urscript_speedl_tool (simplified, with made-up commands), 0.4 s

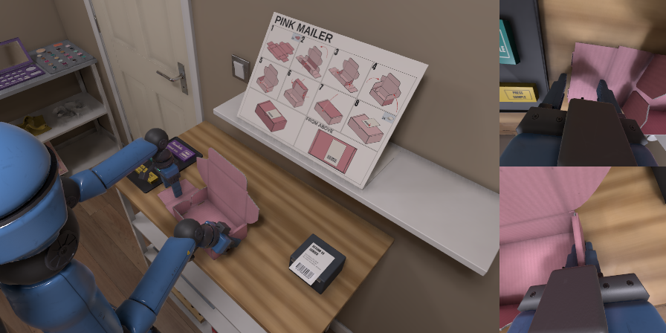R -54 935 633, 49 77 41, 66 -1 -75, 13. L -282 943 862, 8 100 -4, 66 -8 -75, 60. Base. Camera 1808, 0 70 72, 100 0 0

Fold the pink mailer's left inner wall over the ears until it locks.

right: speedl(in_tool([0.000, 0.000, 0.000, 0.00, 0.00, 0.00]), a=5)
right: rq_move(255)
left: speedl(in_tool([0.000, 0.035, 0.006, 0.00, 0.00, 0.00]), a=5)
left: rq_move(94)
set_base([0.000, 0.000, 0.000])
